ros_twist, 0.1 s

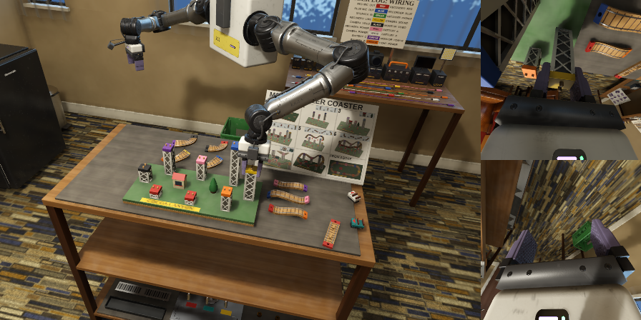R 385 -339 207, 0 0 -100, 0 -100 0, 94. L 336 570 150, 14 14 -98, -72 70 0, 35. Base. Camera 858 1213 782, -48 -65 -58, -83 56 6

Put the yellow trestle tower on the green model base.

right_twist: {linear: {x: 0.000, y: 0.000, z: 0.000}, angular: {x: 0.00, y: 0.00, z: 0.00}}
right_gripper: {position: 0.094}
left_twist: {linear: {x: 0.001, y: -0.002, z: -0.021}, angular: {x: 0.00, y: 0.00, z: 0.00}}
left_gripper: {position: 0.000}
cmd_vel: {linear: {x: 0.000, y: 0.000}, angular: {z: 0.00}}
